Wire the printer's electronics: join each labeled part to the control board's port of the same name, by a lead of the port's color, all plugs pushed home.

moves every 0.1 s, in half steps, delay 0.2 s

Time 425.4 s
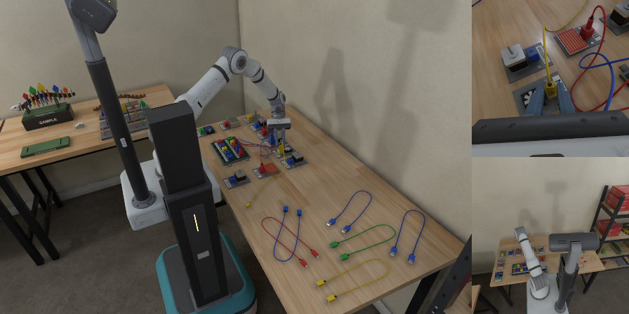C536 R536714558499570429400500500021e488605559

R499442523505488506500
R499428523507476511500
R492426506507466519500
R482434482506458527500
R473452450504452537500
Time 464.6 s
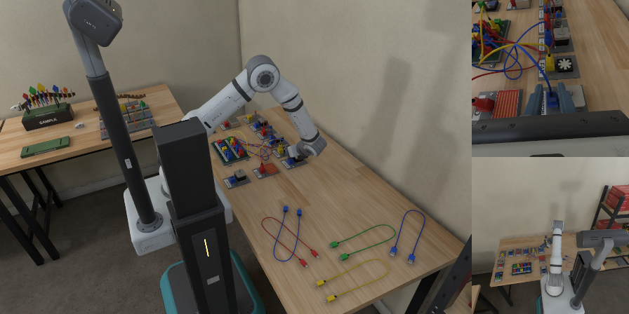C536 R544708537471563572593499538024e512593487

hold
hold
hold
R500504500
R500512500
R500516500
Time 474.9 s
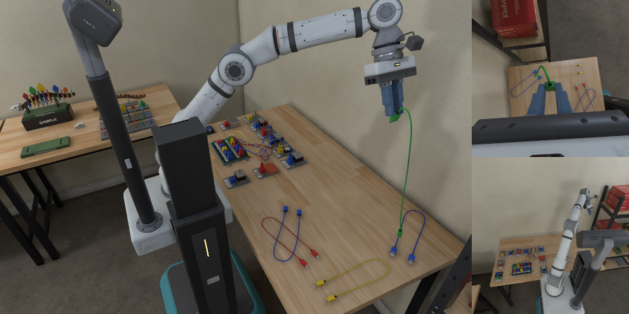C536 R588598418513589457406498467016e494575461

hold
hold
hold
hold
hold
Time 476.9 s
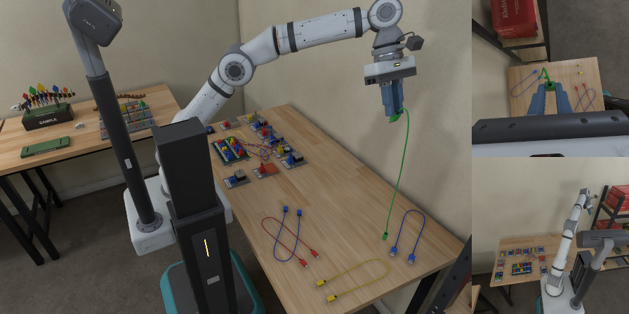C536 R588598418513589457406498467016e494575461

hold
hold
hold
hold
R502498520
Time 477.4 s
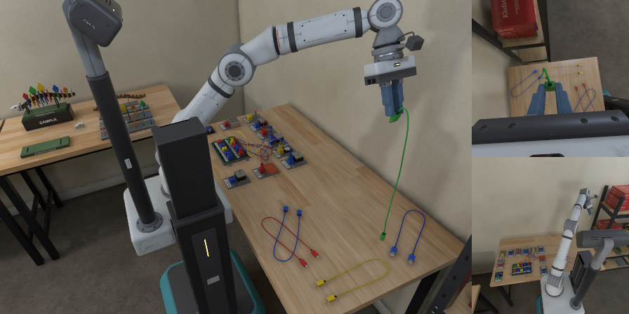C536 R588598418513589457406498467016e494575461

R504498541501498498500
R507496567501498496500
R508496584504498495500
R512496606504496495500
R515496624504494493500
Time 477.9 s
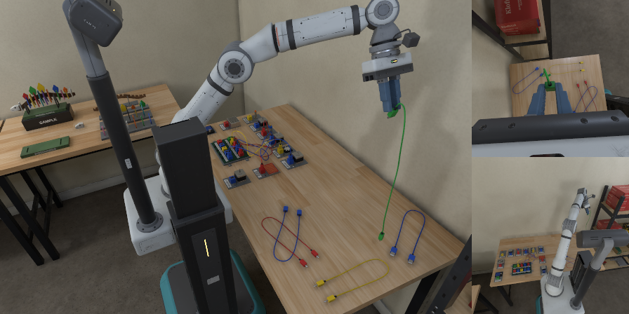C536 R589597428515589458406500466016e492573466

R516496634505494491500
R515494636505494491500
R515494636505494489500
R517494637507494490500
R515494636508494488500
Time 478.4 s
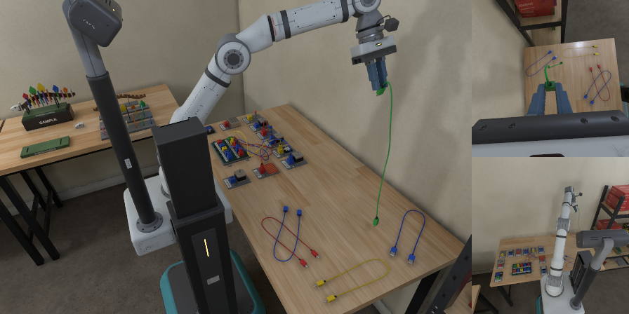C536 R593596460523589462408507462016e491571479

R518496635508494488500
R517496637508496486500
R517494637510496486500
R517494637513496485500
R517494637513496483500
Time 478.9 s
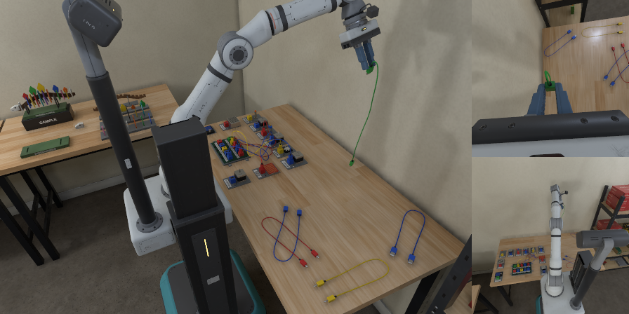C536 R597595495535588469411521459016e493575492

R514496638513496483500
R506498638515496486500
R488502634514496490500
R467506630512496493500
R455510628511496497500
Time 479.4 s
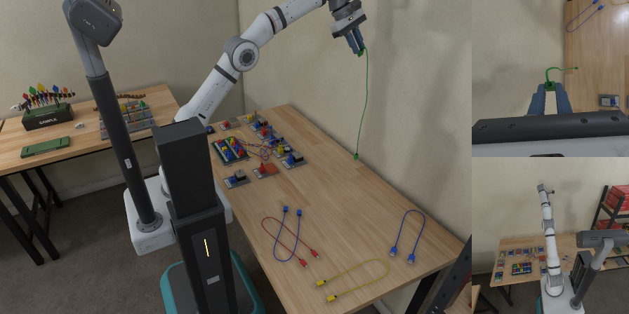C536 R600594531547586480416537459016e496583507

R451510627511496497500
R453514628511496497500
R451510627514496496500
R451510627514496494500
R454512624514498494500
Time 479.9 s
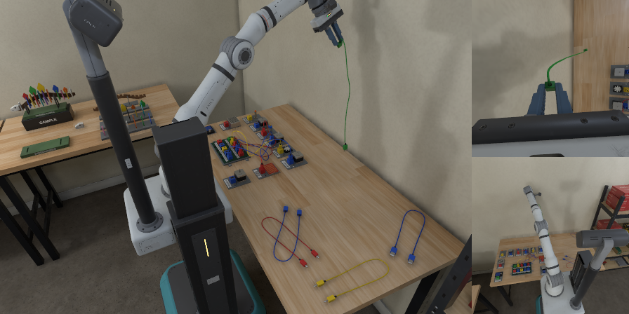C536 R589596564551585491419544461016e491586520

R457512613514498496500
R463516595513498498500
R469536568508500502500
R468560543500504508500
R469590518491508516500
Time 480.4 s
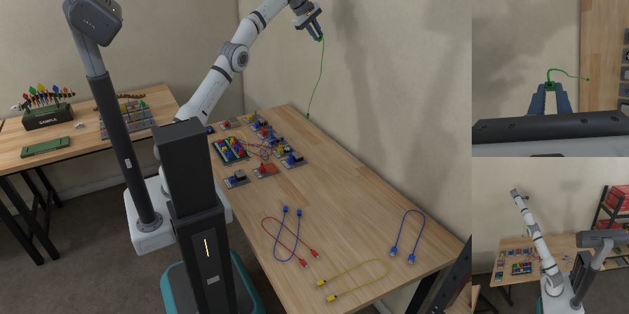C536 R578600593555584502422552465016e488593533

R464608502485510521500
R446606492483510522500
R424592489483508522500
R403582489481506521500
R393580488480506519500
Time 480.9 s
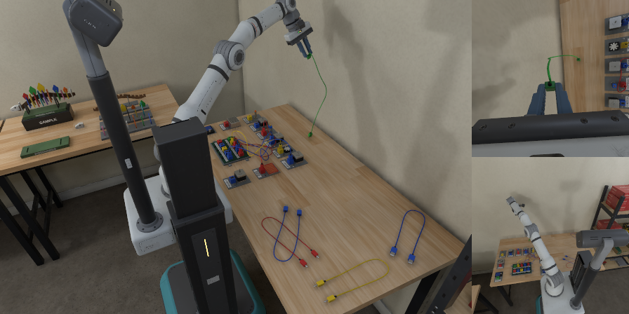C536 R567624596541590489413536467016e482589533

R387578487480506517500
R385576486481506515500
R387576487479504513500
R388578489480502511500
R388578489481502509500
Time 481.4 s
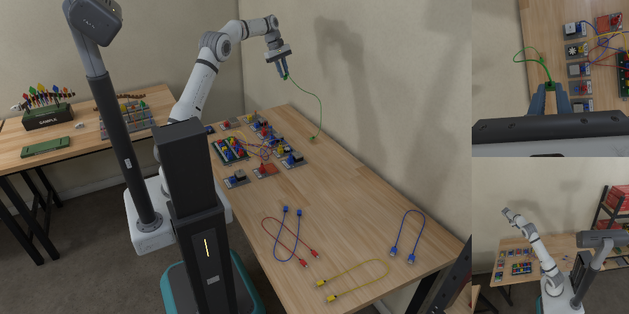C536 R539645593527592472407517467016e471581533

R388576489481502509500
R388576489479500506500
R390576490480500504500
R390576490480498502500
R392576490481496501500
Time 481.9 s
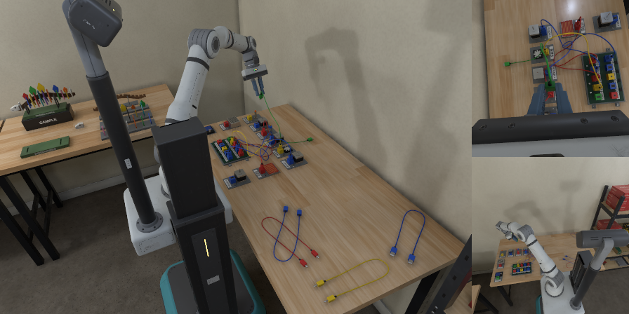C536 R511665590521587455406505465016e460581538

R392574490480496498500
R397572490482496497500
R413570490484496497500
R431568492487498496500
R457564495489500497500
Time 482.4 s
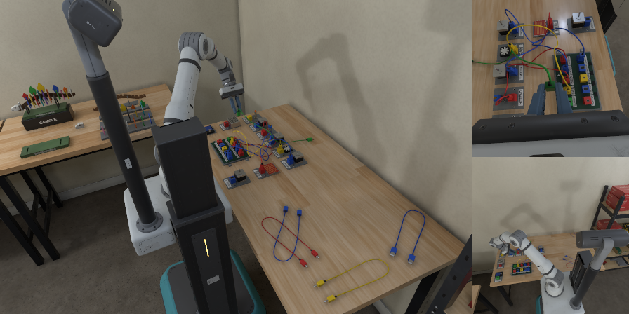C536 R483684587524578442408501462016e449587548

R480558498492502498500
R496546499496504499500
R500534500
R500518500
hold
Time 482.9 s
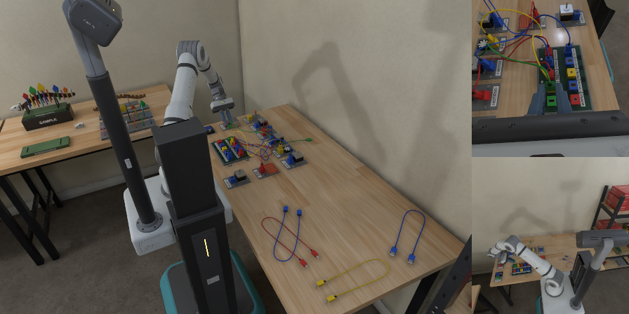C536 R476699587526572436407500463016e447596556

hold
hold
hold
R497510510498500499500
R496522520497500497500
R496536520
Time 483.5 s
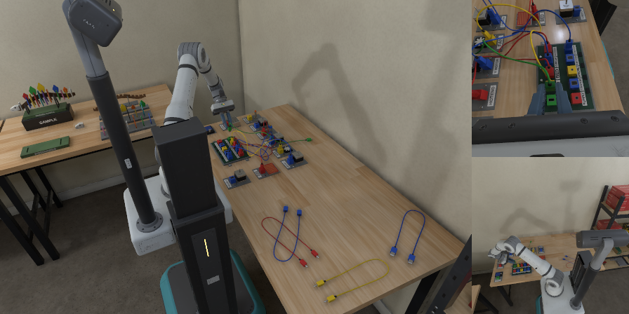C536 R476701587526572436407500463016e447598557

R497540511
R499536502
R500530500
R500522500
R500514500
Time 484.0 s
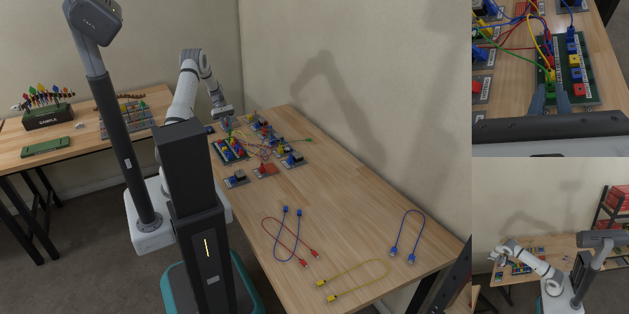C536 R475710590527571435407501463016e447605561

R500510500
R500510500
hold
hold
R500506500
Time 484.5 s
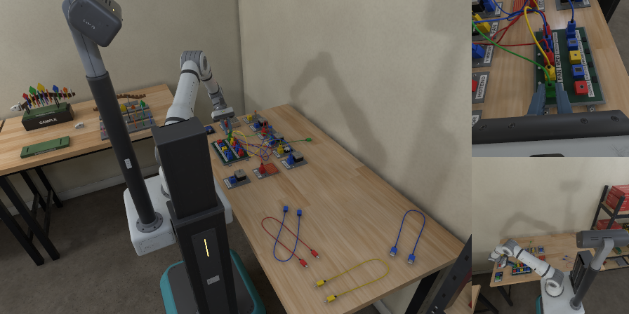C536 R475712590527571435407501463016e447607562

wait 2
R500512500
R500518500
R500522500
R500524500
hold
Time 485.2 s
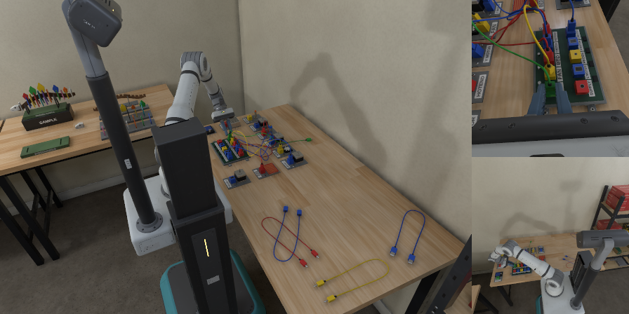C536 R475714590527570434407501463016e447608563

hold
R500510500
R500502500503500503510
R500500500503500503509
hold
hold
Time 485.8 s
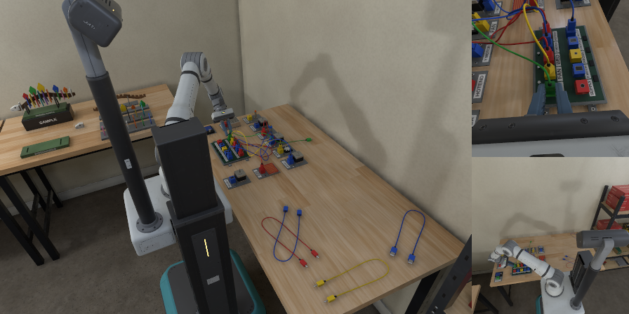C536 R475714590527570434407501463016e447608563

hold
hold
R500496500
R498484508
R495468517500498500500
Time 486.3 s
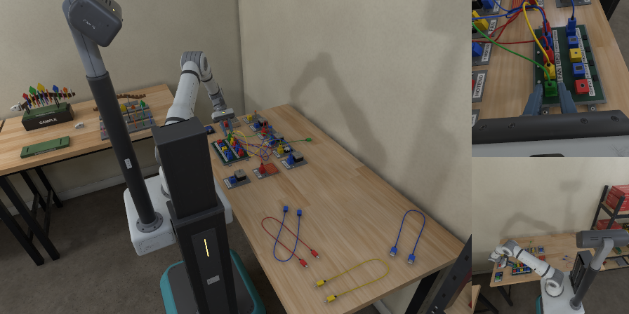C536 R475714590526571435407500463025e447608562

R495458524501492498500
R497454522501484496506
R507456519500466492500
R518458516500450487500
R529462513496440486500
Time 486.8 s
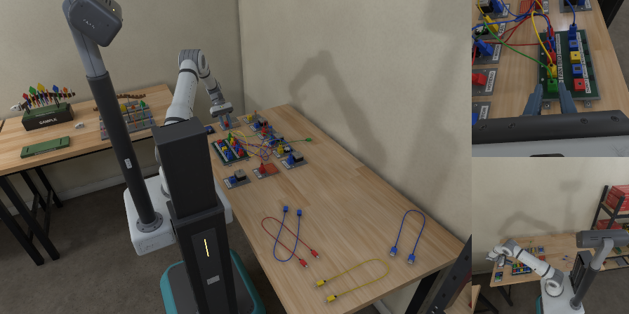C536 R474705595533571438410502455026e444603560

R538466512494438486500
R544472507490438486500
R547478504485440489500
R548482500480442490500
R551484499480442492500
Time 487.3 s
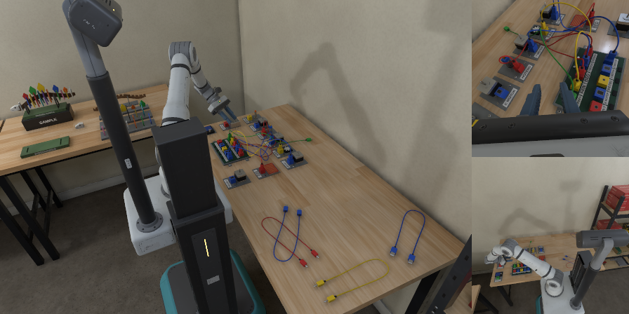C536 R483696597568562461446506416031e438593555

R549486498477442493500
R549486498475442492500
R549488498475442494500
R549488498474442496500
R551488499471444498500
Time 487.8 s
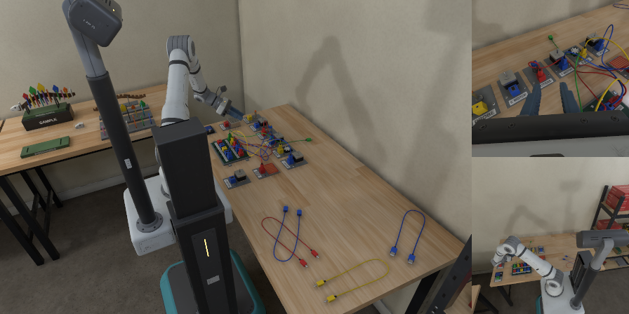C536 R496693597585552490495489401031e440586548

R551492499470444497500
R551494497470444497500
R552496495471446498500
R554496495470446497500
R554496495468446495500
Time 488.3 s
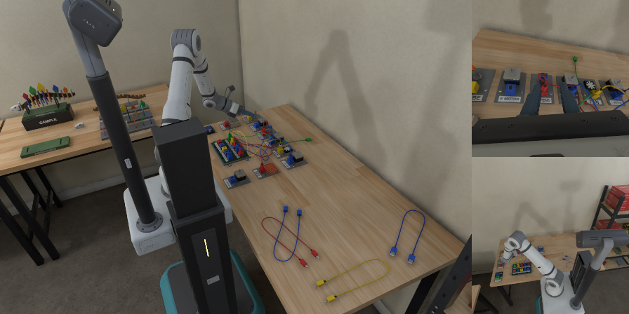C536 R509690597583552520542464417031e450579540

R554498495468446495500
R554498493468446495500
R554498493469446493500
R552498493468448488500
R550498492467448486500
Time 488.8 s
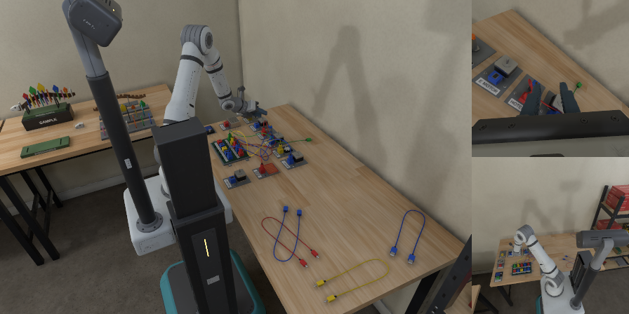C536 R522690595571557541571443459031e462575530

R551500490467448486500
R553500491465450485500
R553502491465452483500
R553504491464452481500
R557506486462452480500
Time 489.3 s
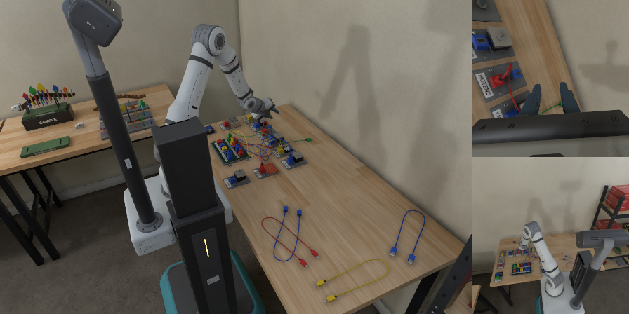C536 R536690593556564552569429512031e472575523

R568510483459458483500
R575514481460464486500
R558514486471478493500
R536510490484494499500
R523508492491502502500
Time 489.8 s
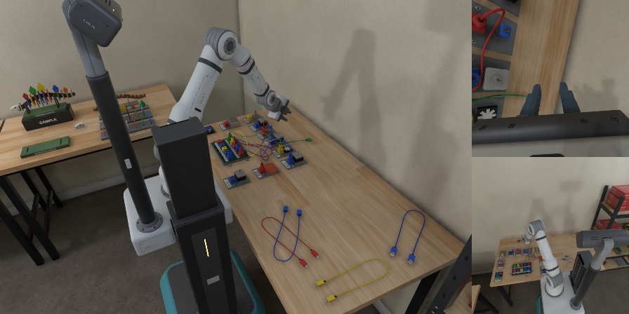C536 R551693589548573549548432555031e480578520

R523508494493502502500
R521508494493500502500
R520508496493500502500
R523508492491502502500
R526508491491502502500
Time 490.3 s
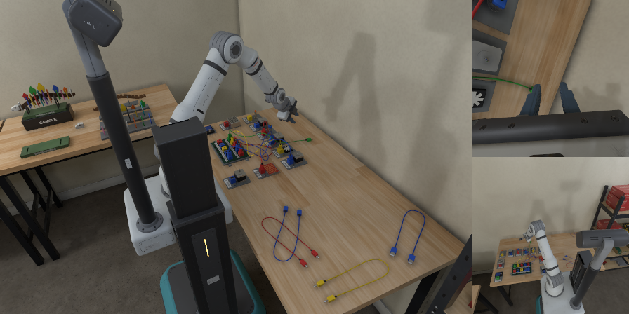C536 R559695587546579541547439564031e485581521

R523508492491502502500
R523508492491502502500
R528510492487500500500
R546520485473486494500
R562528481458472487500
